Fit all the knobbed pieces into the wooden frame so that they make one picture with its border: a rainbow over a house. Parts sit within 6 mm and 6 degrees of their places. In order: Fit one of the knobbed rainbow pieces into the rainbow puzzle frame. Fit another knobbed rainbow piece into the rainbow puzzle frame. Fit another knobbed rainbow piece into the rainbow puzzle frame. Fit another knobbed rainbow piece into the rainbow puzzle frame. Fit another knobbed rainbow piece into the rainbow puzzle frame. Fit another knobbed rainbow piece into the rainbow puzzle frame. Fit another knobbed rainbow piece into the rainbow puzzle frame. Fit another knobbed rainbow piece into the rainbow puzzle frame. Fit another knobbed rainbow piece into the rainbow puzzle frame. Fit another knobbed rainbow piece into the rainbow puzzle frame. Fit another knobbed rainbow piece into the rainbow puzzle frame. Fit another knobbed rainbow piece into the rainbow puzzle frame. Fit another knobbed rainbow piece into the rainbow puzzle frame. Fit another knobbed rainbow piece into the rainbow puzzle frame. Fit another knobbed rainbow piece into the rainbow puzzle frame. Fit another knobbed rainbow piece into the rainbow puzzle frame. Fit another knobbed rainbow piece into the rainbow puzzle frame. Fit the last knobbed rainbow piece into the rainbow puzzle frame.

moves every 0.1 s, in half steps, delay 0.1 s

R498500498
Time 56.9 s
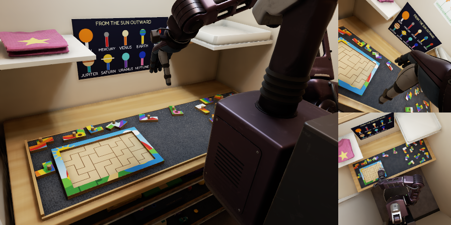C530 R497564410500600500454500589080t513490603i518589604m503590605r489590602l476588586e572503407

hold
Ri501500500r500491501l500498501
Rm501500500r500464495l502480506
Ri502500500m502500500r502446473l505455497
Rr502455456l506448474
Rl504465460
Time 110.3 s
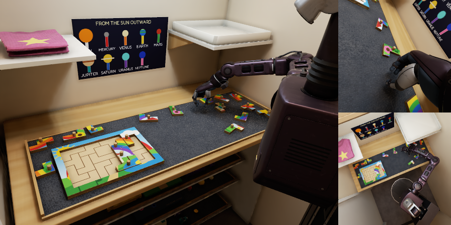C530 R550630502502600499405502531021t513523605i520556605m505556605r491534555l482533550e626567464

R587498581502532500500e525504484
R587500579502532500500e516504489
R586500578500530500500e508504491
R586500578502530500500
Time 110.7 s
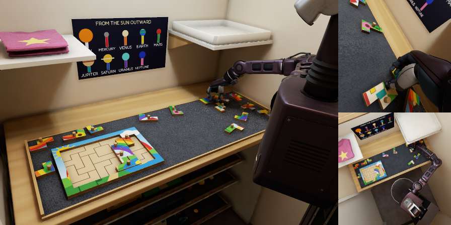C530 R568630519501600499414501551021t513523605i520556605m505556605r491534555l482533550e631567461

R587498581502532500500
R589500581502532500500
R587500579500530500500
R575500568500526500500
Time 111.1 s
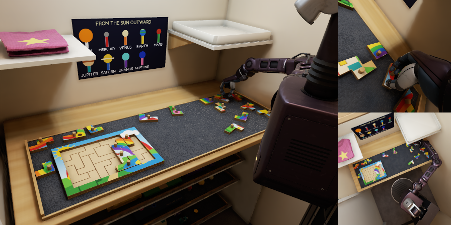C530 R586630535500600499427500568021t513523605i520556605m505556605r491534555l482533550e628568463

R561502556502522500500
R536506535502514498500
R518508515502508498500
R504506503
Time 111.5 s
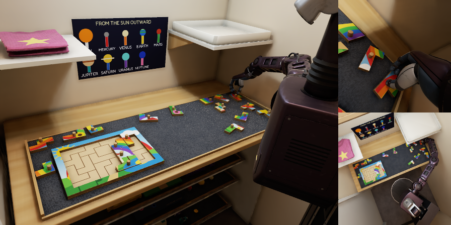C530 R598631546499600500437500577021t513523605i520556605m505556605r491534555l482533550e622569466

R500502498
hold
hold
hold
hold
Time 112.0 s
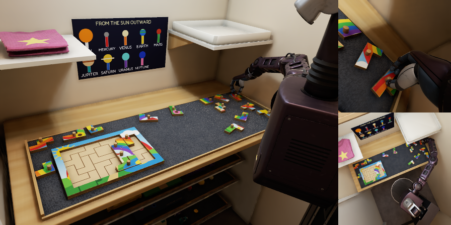C530 R598632546500600500437500578021t513523605i520556605m505556605r491534555l482533550e621569466

R497496495
R495496493
hold
hold
hold
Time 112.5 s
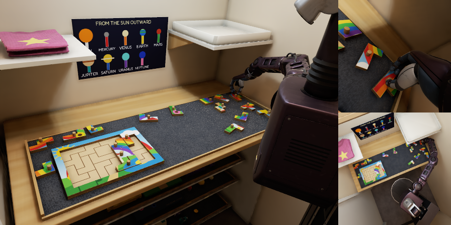C530 R598632546500600500437500578021t513523605i520556605m505556605r491534555l482533550e622569466

R504502499
R510504500
R510510500
R502516498t500502500
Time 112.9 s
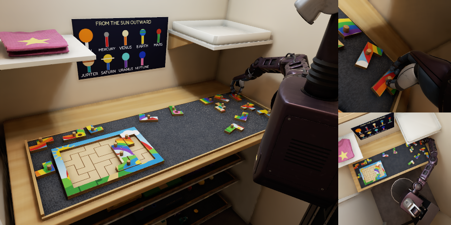C530 R599633546500600500437500578021t513523605i520556605m505556605r491534555l482533550e621569466

R498518498t500505499i500498500m500499500r500500499
R499516496t500506500i500495500m501496501r501500500
R499510496t500505500i500495500m501496500r500500501
R499504496t500504500i500495500m500495500r500500501
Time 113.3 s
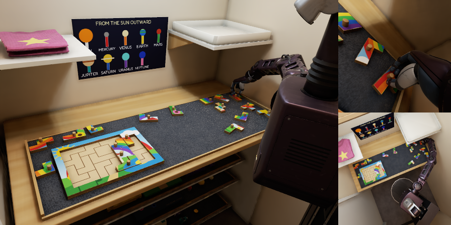C530 R599637547500600500437500578014t513527605i520553605m505554605r492534555l482533550e618570467

R497500495
Rt500504498i500498499m500498499r500500499
Ri500498499m500498499r500500498l500500498
Rt500504499r500500497
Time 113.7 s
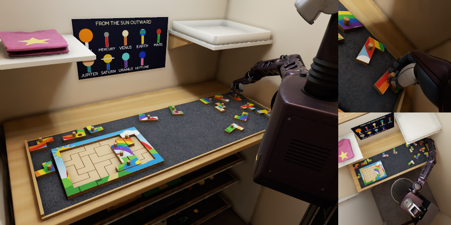C530 R599637546500600500437500578007t513530604i520550605m505550605r492534555l482533550e618571467

R499498496t500503500
Rr500500498l500501499
Rl500501499
Rr500501499
hold
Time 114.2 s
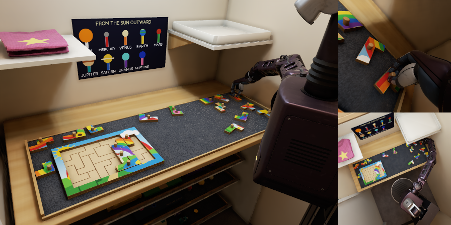C530 R599637546500600500437500578006t513531604i520550605m505549604r492534552l482534547e618571467

hold
R499476496
R497454495
R490442488500502500500
R478446478
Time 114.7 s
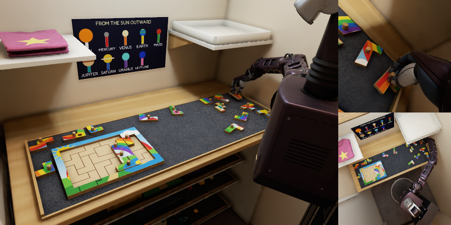C530 R599631546500600500438500578006t512531604i520550605m505549604r492535552l482534547e623569465

R455464457498506500500
R432482439500510498500
R414494424500512498500
R403496416500512500500
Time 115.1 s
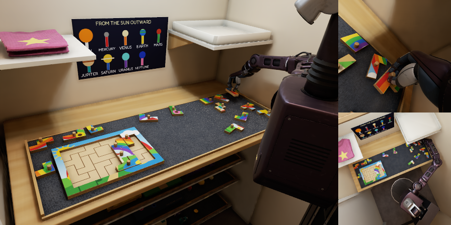C530 R587626536501600500442501582006t512531604i520550605m505549604r492535552l482534547e632566460

R400500413500512502500
R402500413500512502500
R400500413500514502500
R399500415498514500500
